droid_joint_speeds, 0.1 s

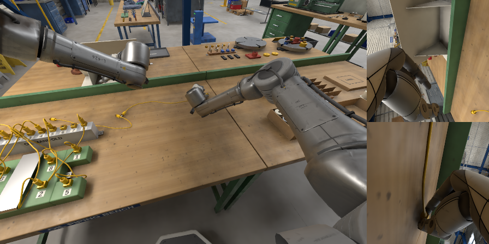R joints 84 36 -119 75 22 -62 60, 845 -258 12, 36 -78 -51, 91 41 0, 1, tips 16 38 135, 17 63 136, 7 47 72, -11 45 63. L joints 109 39 -117 97 59 -95 64, 737 238 223, -6 86 -51, -100 -7 0, 16, tips 15 -28 134, 17 -74 135, 7 -47 80, -11 -43 71. Torso joints 686. Base. Head -9 46. Camera 136 -12 535, 69 -11 -72, -15 -99 0

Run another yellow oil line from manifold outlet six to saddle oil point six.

[0.01, -0.01, 0.01, -0.01, 0.02, 0.00, -0.02, 1.00, 0.010, 0.031, -0.030, 0.010, -0.030, -0.030, 0.000, 0.000, 0.000, 0.000, 0.005, -0.010, 0.00, 0.00, 0.00, 0.00, 0.00, 0.00, 0.00, 0.85, 0.000, 0.000, 0.000, 0.000, 0.000, 0.000, 0.000, 0.000, 0.000, 0.000, 0.000, 0.000, 0.000, 0.000, 0.000, 0.00, 0.00, 0.00]
